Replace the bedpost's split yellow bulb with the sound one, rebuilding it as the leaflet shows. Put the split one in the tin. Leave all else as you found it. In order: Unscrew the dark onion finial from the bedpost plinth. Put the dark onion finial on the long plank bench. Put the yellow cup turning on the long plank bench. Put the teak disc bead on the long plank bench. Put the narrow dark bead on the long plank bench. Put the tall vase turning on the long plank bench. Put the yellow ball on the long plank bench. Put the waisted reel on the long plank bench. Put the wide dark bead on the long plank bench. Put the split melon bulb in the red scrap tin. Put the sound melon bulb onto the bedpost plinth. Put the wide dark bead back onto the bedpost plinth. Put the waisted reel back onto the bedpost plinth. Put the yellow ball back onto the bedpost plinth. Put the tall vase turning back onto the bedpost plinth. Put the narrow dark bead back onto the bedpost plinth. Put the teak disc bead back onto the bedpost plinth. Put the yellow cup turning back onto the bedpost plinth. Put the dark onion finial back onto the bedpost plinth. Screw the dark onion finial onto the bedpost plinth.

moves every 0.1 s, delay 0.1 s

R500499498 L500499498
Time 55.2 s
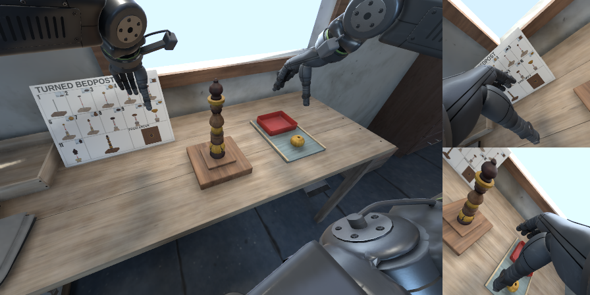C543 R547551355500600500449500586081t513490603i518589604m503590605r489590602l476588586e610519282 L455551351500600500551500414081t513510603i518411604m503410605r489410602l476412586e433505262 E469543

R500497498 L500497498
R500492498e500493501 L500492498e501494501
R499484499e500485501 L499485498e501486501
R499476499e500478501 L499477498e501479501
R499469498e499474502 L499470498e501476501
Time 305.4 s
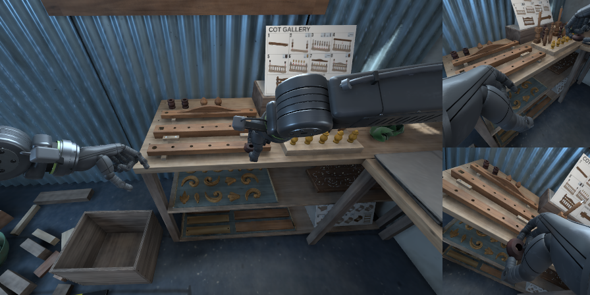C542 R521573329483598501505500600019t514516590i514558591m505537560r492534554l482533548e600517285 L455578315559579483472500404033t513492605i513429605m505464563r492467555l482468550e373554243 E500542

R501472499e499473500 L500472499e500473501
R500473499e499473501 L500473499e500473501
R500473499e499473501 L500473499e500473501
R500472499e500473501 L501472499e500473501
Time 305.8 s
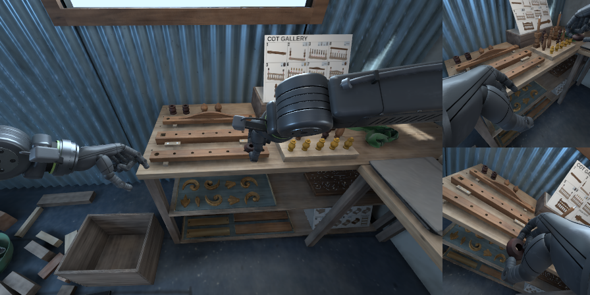C542 R521573329483598501505500600019t514516590i514558591m505537560r492534554l482533548e600517285 L455578315559579483472500404033t513492605i513429605m505464563r492467555l482468550e373554243 E500542

R501472499e500473500 L501471499e500473501
R501472499e500473500 L501472499e500473501
R501473499e500474500 L501473499e500473501
R501474499e500474501 L501474499e500473501
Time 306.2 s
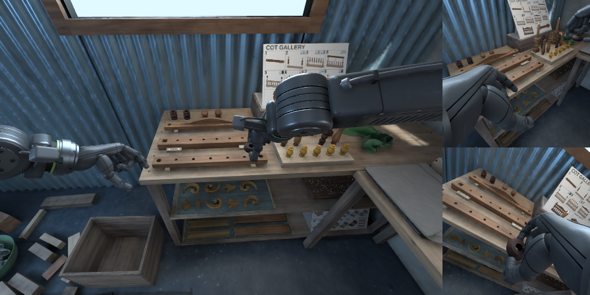C542 R521573329483598501505500600019t514516590i514558591m505537560r492534554l482533548e600517285 L455578315559579483472500404033t513492605i513429605m505464563r492467555l482468550e373554243 E500542

R501473499e500474501 L501473499e500473501
R501472499e500473500 L501472499e500473501
R501472499e500473500 L501472499e500473501
R501472499e500473500 L501472499e500473501
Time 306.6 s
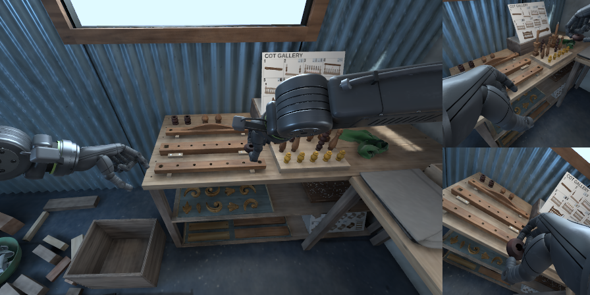C542 R521573329483598501505500600019t514516590i514558591m505537560r492534554l482533548e600518285 L455578315559579483472500404033t513492605i513429605m505464563r492467555l482468550e373555243 E500542

R501474499e500474501 L501473499e500473501
R501476499e499474502 L500476499e500473500
R501480498e499476502 L500480499e500475500
R500485498e499482502 L501485499e500481500
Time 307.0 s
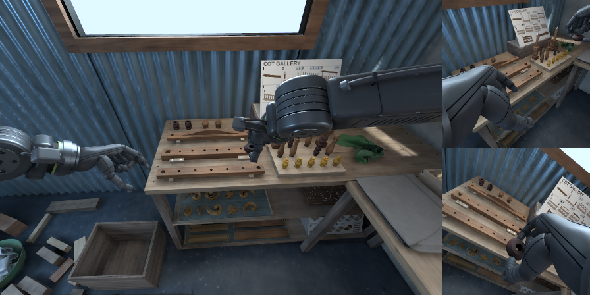C542 R521574329483598501505500600019t514516590i514558591m505537560r492534554l482533548e600518285 L455579315559579483472500404033t513492605i513429605m505464563r492467555l482468550e373554243 E500542

R500490498e499489501 L501490499e500488501
hold
R501497499
hold
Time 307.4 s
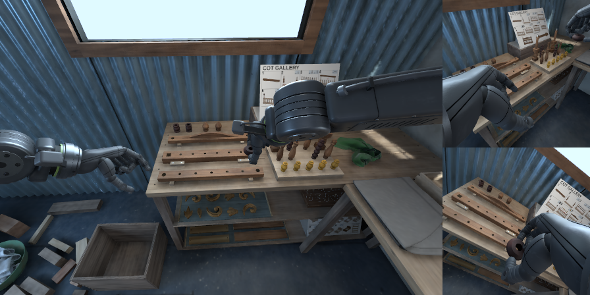C542 R521575329483598501505500600019t514516590i514558591m505537560r492534554l482533548e600518285 L455580315559579483472500404033t513492605i513429605m505464563r492467555l482468550e373554243 E500542

hold
L501498498 B500499499
B500497494
B500493488
B499489481
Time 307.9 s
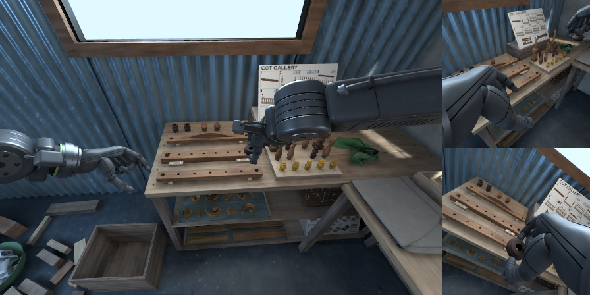C542 R521574329483599501505500600019t514516590i514558591m505537560r492534554l482533548e600518286 L455579315559579483472500404033t513492605i513429605m505464563r492467555l482468550e373554242 E500542

B499486474
B499482467
B498478460
B498475455
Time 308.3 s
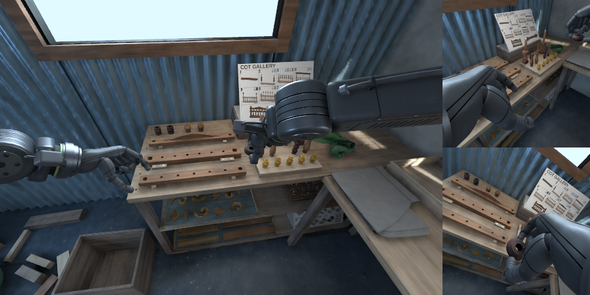C542 R521574329483598501505500600019t514516590i514558591m505537560r492534554l482533548e601518285 L455579314559579483472500404033t513492605i513429605m505464563r492467555l482468550e374554243 E500542

B498472449
B497469444
B497467439
B497464434
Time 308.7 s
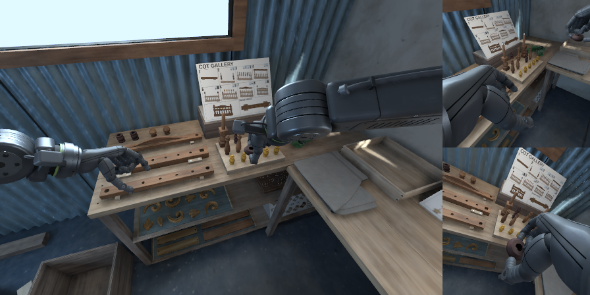C542 R521574329483598501505500600019t514516590i514558591m505537560r492534554l482533548e601518285 L455579314559579483472500404033t513492605i513429605m505464563r492467555l482468550e374554243 E500542

B496462430
B495460427
B495458424
B495456421
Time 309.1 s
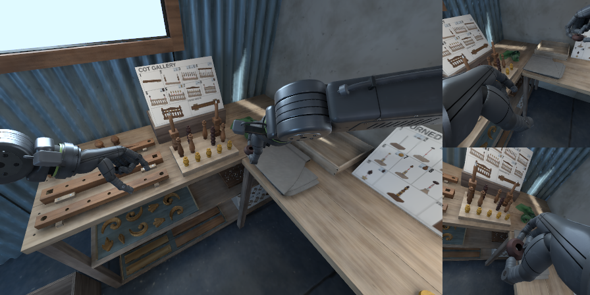C542 R521574329483598501505500600019t514516590i514558591m505537560r492534554l482533548e600518285 L455579314559579483472500404033t513492605i513429605m505464563r492467555l482468550e373554243 E500542

B495456419
B495455417
B495455417
B495455417
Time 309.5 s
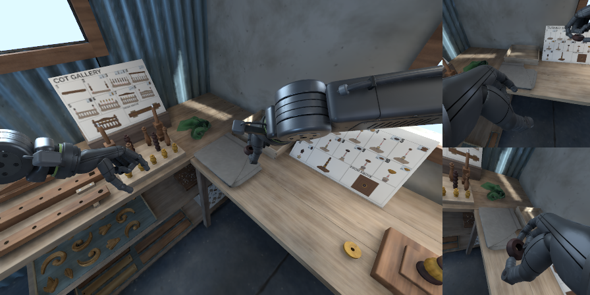C542 R521574329483598501505500600019t514516590i514558591m505537560r492534554l482533548e600518285 L455579314559579483472500404033t513492605i513429605m505464563r492467555l482468550e373554242 E500542

B495455417
B495455418
B495456420
B495457422
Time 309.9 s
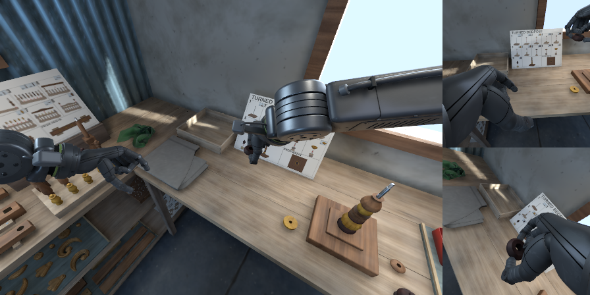C542 R521574329482598501505500600019t514516590i514558591m505537560r492534554l482533548e600518285 L455579314559579483472500404033t513492605i513429605m505464563r492467555l482468550e373554242 E500542

B495458424
B496460427
B496462431
B497465435
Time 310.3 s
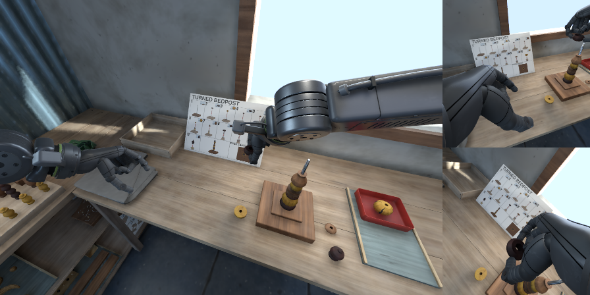C542 R521574329482598501505500600019t514516590i514558591m505537560r492534554l482533548e596518287 L455579314559579483472500404033t513492605i513429605m505464563r492467555l482468550e370554240 E500542

B497467440
B497470445
B497473450
B498476456
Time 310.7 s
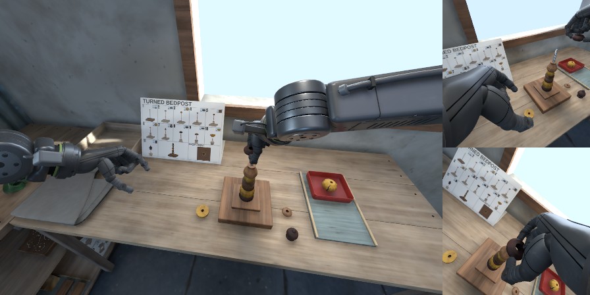C542 R521574329482598501505500600019t514516590i514558591m505537560r492534554l482533548e597518287 L455579314559579483472500404033t513492605i513429605m505464563r492467555l482468550e371554241 E500542

B499479463
B499483469
B499487475
B499490482
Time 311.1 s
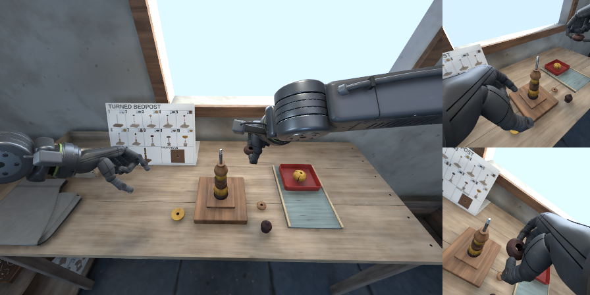C542 R521574329482598501505500600019t514516590i514558591m505537560r492534554l482533548e598518286 L455579314559579483472500404033t513492605i513429605m505464563r492467555l482468550e372554242 E500542

B500494489
hold
hold
hold
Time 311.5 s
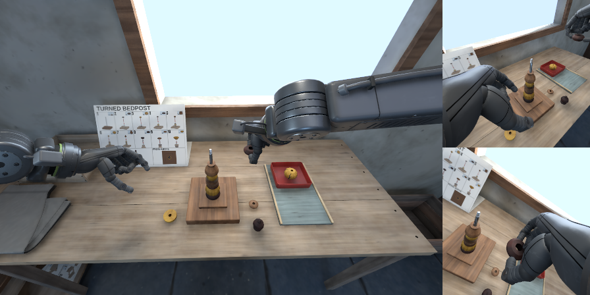C542 R521574329483598501505500600019t514516590i514558591m505537560r492534554l482533548e600518285 L455579314559579483472500404033t513492605i513429605m505464563r492467555l482468550e373554243 E500542

hold
hold
hold
R497503505500499500500
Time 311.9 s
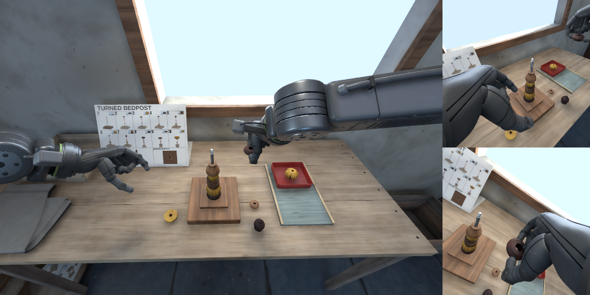C542 R521574329483598501505500600019t514516590i514558591m505537560r492534554l482533548e600518285 L455579314559579483472500404033t513492605i513429605m505464563r492467555l482468550e373554243 E500542

R491507512
R481514524500497500500
R473519534499496499500
R468523541499495499500
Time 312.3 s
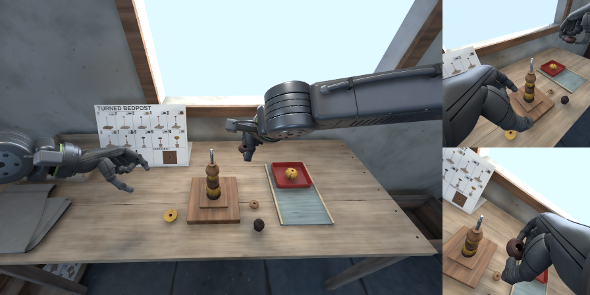C542 R516578336483599499502501600019t514516590i514558591m505537560r492534554l482533548e594520291 L455579315559579483472500404033t513492605i513429605m505464563r492467555l482468550e373554243 E500542

R467524542500495499500e462514530
R473521535500496500500e467512523
R480515525
R489509514
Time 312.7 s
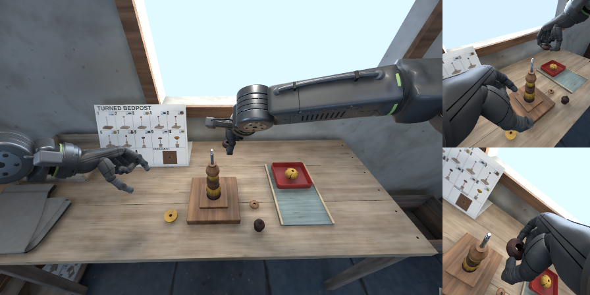C542 R506585348484599497497502600019t514516590i514558591m505537560r492534554l482533548e584523299 L455579314559579483472500404033t513492605i513429605m505464563r492467555l482468550e373554243 E500542

R495503506501499501500
hold
hold
hold
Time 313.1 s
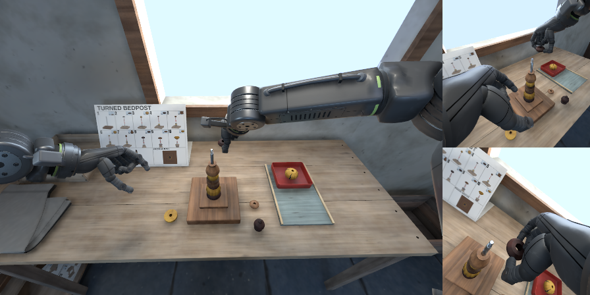C542 R505586350484599498496502600019t514516590i514558591m505537560r492534554l482533548e582524300 L455579314559579483472500404033t513492605i513429605m505464563r492467555l482468550e373554243 E500542

hold
hold
R502499498
hold
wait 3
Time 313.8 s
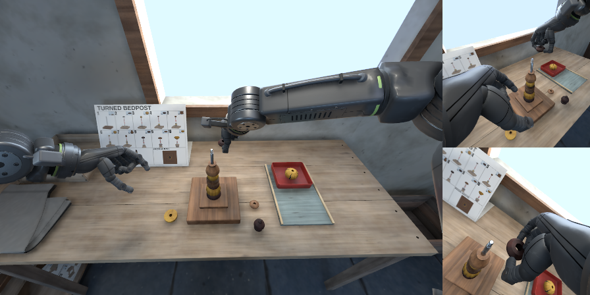C542 R505586350484599498496502600019t514516590i514558591m505537560r492534554l482533548e582524300 L455579314559579483472500404033t513492605i513429605m505464563r492467555l482468550e373554243 E500542

R492500498
R484501498
R478503498
R478504499
R483504499
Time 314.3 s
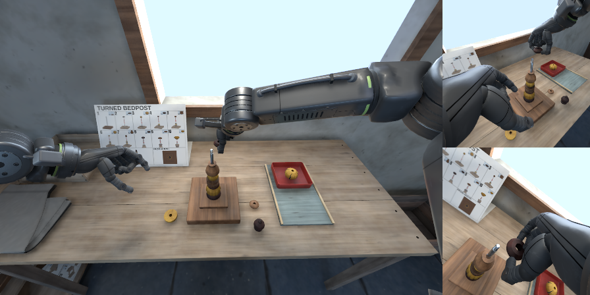C542 R500587350484599498496502600019t514516590i514558591m505537560r492534554l482533548e577525302 L455579314559579483472500404033t513492605i513429605m505464563r492467555l482468550e373554243 E500542

R490504499
R496505498
R499506498
R501508499
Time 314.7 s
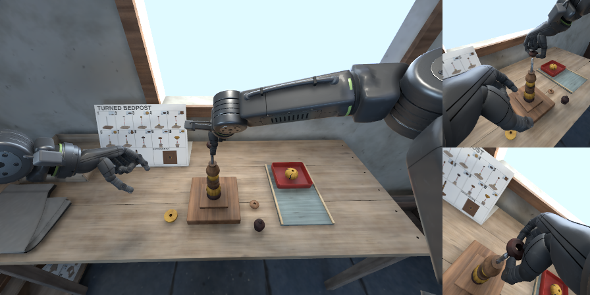C542 R496589350484599498496502600019t514516590i514558591m505537560r492534554l482533548e574526303 L455579314559579483472500404033t513492605i513429605m505464563r492467555l482468550e373554243 E500542

R501509499
R501510499
R501511499
R501511498e497503502
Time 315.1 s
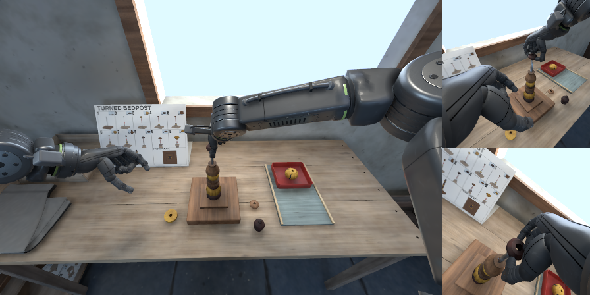C542 R496592350484599498496502600019t514516590i514558591m505537560r492534554l482533548e574528304 L455579314559579483472500404033t513492605i513429605m505464563r492467555l482468550e373554243 E500542

R501511499
R501511499
R501512499
R502512499500500503500
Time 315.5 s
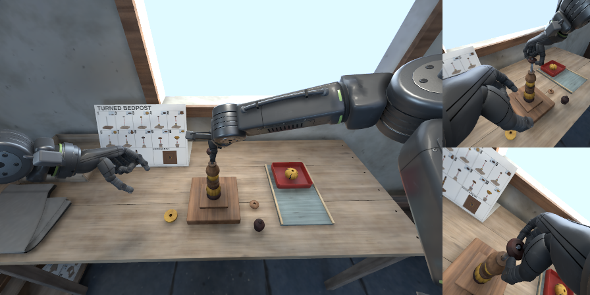C542 R496596350484599498496502600019t514516590i514558591m505537560r492534554l482533548e573529305 L455579314559579483472500404033t513492605i513429605m505464563r492467555l482468550e373554243 E500542

R502513499500500505500
R502513498500500505500
R502513499
R501514499
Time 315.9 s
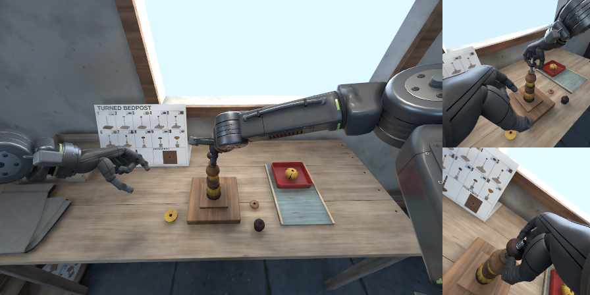C542 R496600350479598498496501600019t514516590i514558591m505537560r492534554l482533548e575533306 L455579314559579483472500404033t513492605i513429605m505464563r492467555l482468550e373554243 E500542

R501513499
R501512499
R501510499
hold
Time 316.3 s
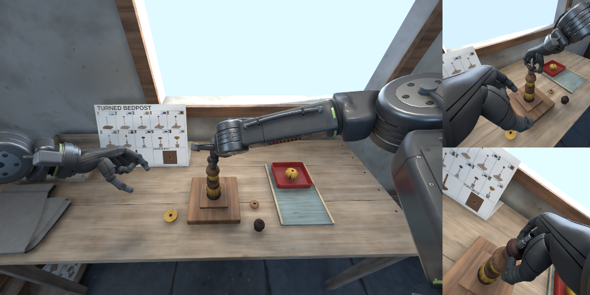C542 R496605350479598498496502600019t514516590i514558591m505537560r492534554l482533548e575536307 L455579314559579483472500404033t513492605i513429605m505464563r492467555l482468550e373554243 E500542

hold
hold
R501500498
hold
hold
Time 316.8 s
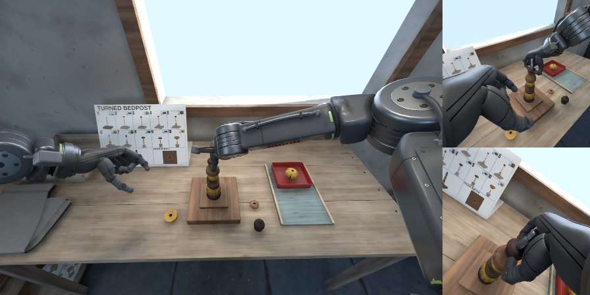C542 R496606350479598498496501600019t514516590i514558591m505537560r492534554l482533548e575536307 L455579314559579483472500404033t513492605i513429605m505464563r492467555l482468550e373554243 E500542

R501500499i500499500
R501501499i500499500
R501500499t500499500i500501500
Rt500498500i500502500
Rt499497500i500503500
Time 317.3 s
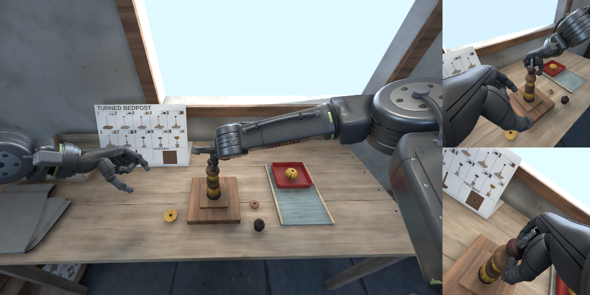C542 R496606350479598498496501600021t514515590i514560591m505537560r492534554l482533548e575536307 L455579314559579483472500404033t513492605i513429605m505464563r492467555l482468550e373554243 E500542

R503499499t499497500i500503500
R509498499t499493502i499509500m500500501r500500501l500500501e504497498
R518498500t500496501e513496495
R532500499t500498500m500500502e525497491
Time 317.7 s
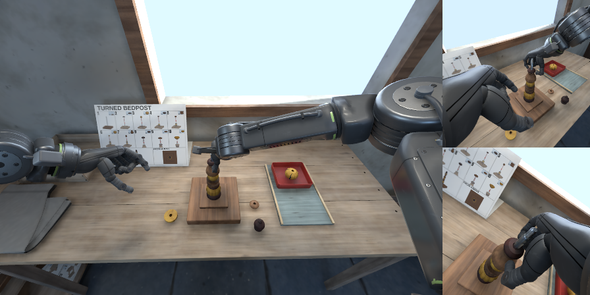C542 R499606350479598498496501600031t513509592i513568592m505537561r492534554l482533549e577535306 L455579314559579483472500404033t513492605i513429605m505464563r492467555l482468550e373554243 E500542

R543505498r500499501e535502488
R549519496l500500501e540511487
R549534493500500501500e538521488
R547545491500499501500e536528488
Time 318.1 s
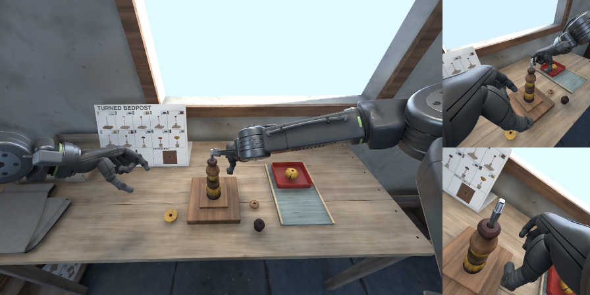C542 R512611349478598498496501600031t513509591i513569591m505537562r492533555l482533550e588538302 L455579314559579483472500404033t513492605i513429605m505464563r492467555l482468550e373554243 E500542

R545549490e534531487
R545551490500499501500e533533485
R544551489e530533484
R541553490501499501500e527534484
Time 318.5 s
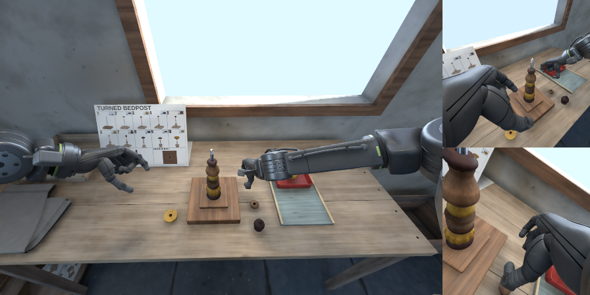C542 R529630346477597498495501600031t513509591i513569591m505537562r492533555l482533550e600549297 L455579314559579483472500404033t513492605i513429605m505464563r492467555l482468550e373554243 E500542

R537556491501500501500e519537486
R530559492e511539490
R522559494500500501500
R514550496
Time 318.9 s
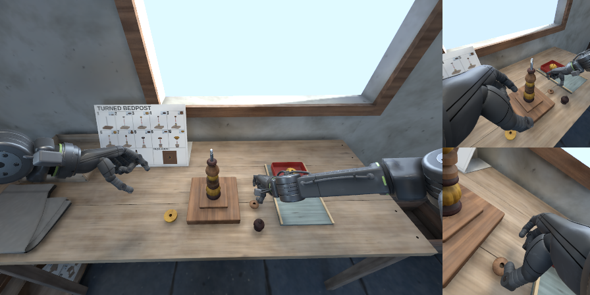C542 R537647344476597498495500600031t513509591i513569591m505537562r492533555l482533550e604561293 L455579314559579483472500404033t513492605i513429605m505464563r492467555l482468550e373554243 E500542

R508537497
R504521498
R501510499
R500503499
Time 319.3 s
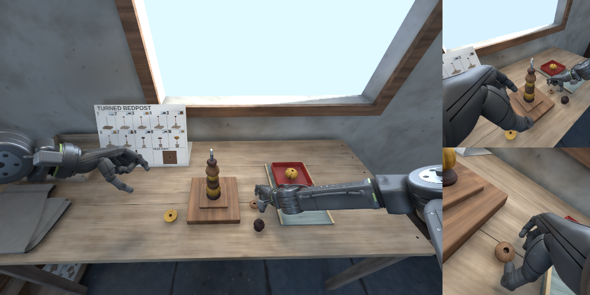C542 R539657343476597498494501600031t513509591i513569591m505537562r492533555l482533550e604568292 L455579314559579483472500404033t513492605i513429605m505464563r492467555l482468550e373554243 E500542

hold
hold
hold
R497506501
R494514502
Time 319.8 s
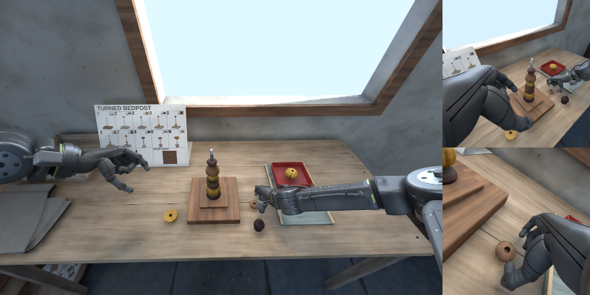C542 R539658343476597498495501600031t513509591i513569591m505537562r492533555l482533550e604569293 L455579314559579483472500404033t513492605i513429605m505464563r492467555l482468550e373554243 E500542

R493518502
R495518501
R497513500
R499509499e494505503
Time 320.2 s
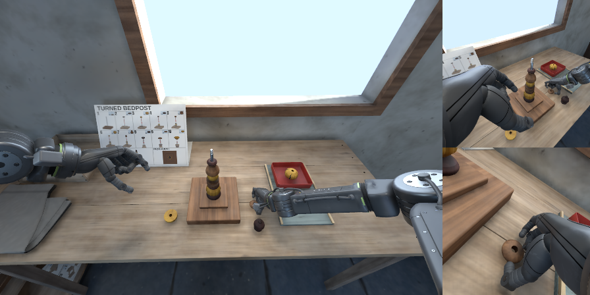C542 R537663344476597498495501600031t513509591i513569591m505537562r492533555l482533550e601573293 L455579314559579483472500404033t513492605i513429605m505464563r492467555l482468550e373554243 E500542

R500505499
hold
hold
hold
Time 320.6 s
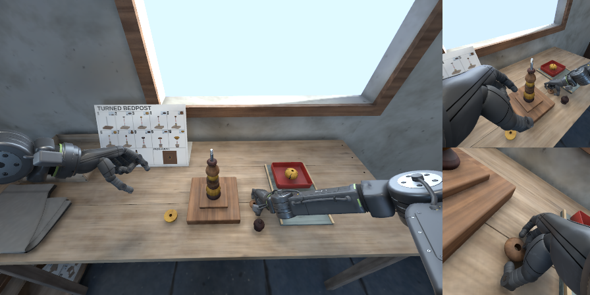C542 R537664344476597498495501600031t513509591i513569591m505537562r492533555l482533550e600574294 L455579315559579483472500404033t513492605i513429605m505464563r492467555l482468550e373554243 E500542

Rt500503500i500498500
Rt500505500i500495500
hold
Rt500506500i500495500
Ri500495500
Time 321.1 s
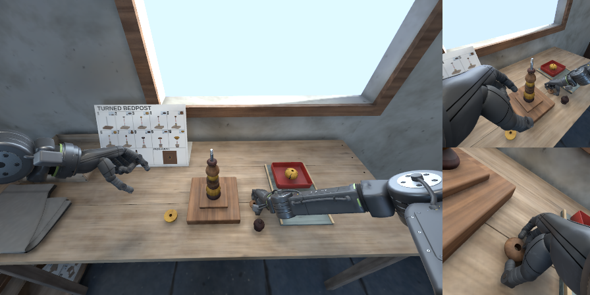C542 R537664344476597498495501600023t513514591i513564592m505537562r492533555l482533550e600574294 L455579315559579483472500404033t513492605i513429605m505464563r492467555l482468550e373554243 E500542

Ri500495500
Rt500498500i500499500
Rt500501499i501497499m500500499r500501499l500500499
Rm500500497r500500498l500500498
Rt500504499i501496499r500500497
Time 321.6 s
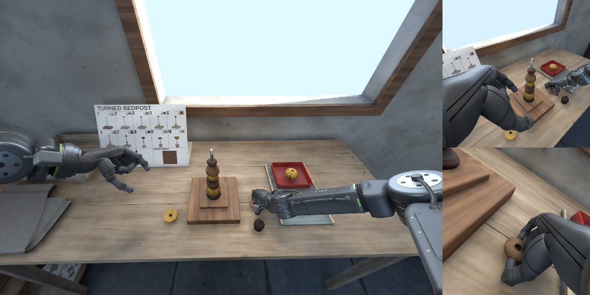C542 R537664344476597498495501600021t514515590i514562591m505537560r492534554l482533549e600574294 L455579314559579483472500404033t513492605i513429605m505464563r492467555l482468550e373554243 E500542

Rm500500497l501500498
Rt500503500m500500497r500500498l501500498
Rr500500498
Rt500502500m500500498l500500498
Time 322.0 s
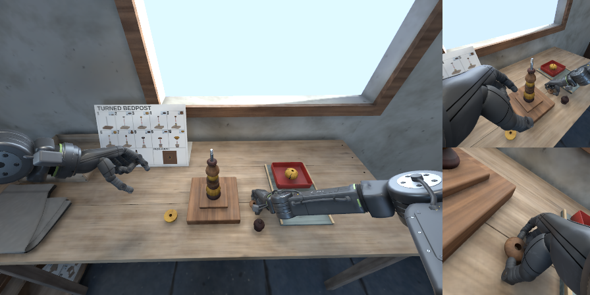C542 R537664344476597498495501600021t514516591i514562591m505537557r492534551l482533547e600574294 L455579314559579483472500404033t513492605i513429605m505464563r492467555l482468550e373554243 E500542

Ri500497499r500501499
hold
hold
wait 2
R500501500
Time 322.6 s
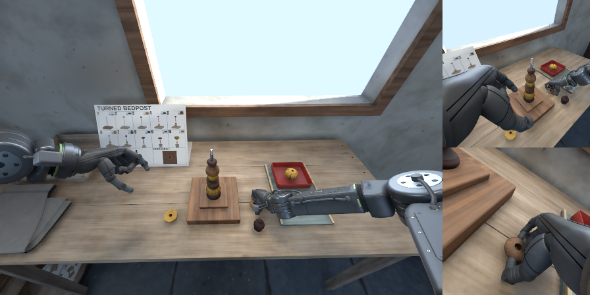C542 R537665344476597498495501600021t514516590i514562591m505537556r492534551l482533545e600574294 L455579314559579483472500404033t513492605i513429605m505464563r492467555l482468550e373554243 E500542

hold
hold
Ri500496499l500501500
Rr499501499
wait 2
R500498499i500497500
R500496499t500501500
R500493499m500500501r500499501l500499501
R500490499t500500499i500498499
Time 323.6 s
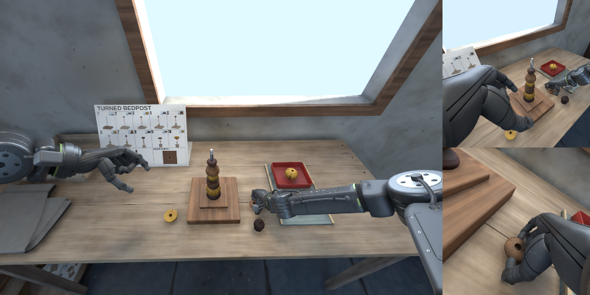C542 R536664344476597498495501600021t514516591i514562592m505537556r491535550l482534545e600573294 L455579314559579483472500404033t513492605i513429605m505464563r492467555l482468550e373554243 E500542

R501492499m500500502r500499502
Rl501500501
R501498499m500500502
Rr500500501l501500501
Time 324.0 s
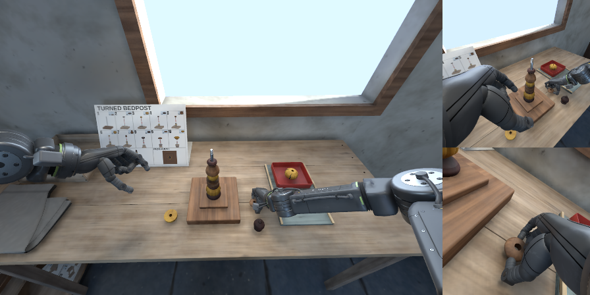C542 R537662344476597498495500600022t514515590i514562591m505537559r491534552l482534547e601572294 L455579314559579483472500404033t513492605i513429605m505464563r492467555l482468550e373554243 E500542

hold
Rr500500501l500500501
R500495499m500500501
R500487499
R500473500
R499457500t499500500e507469501
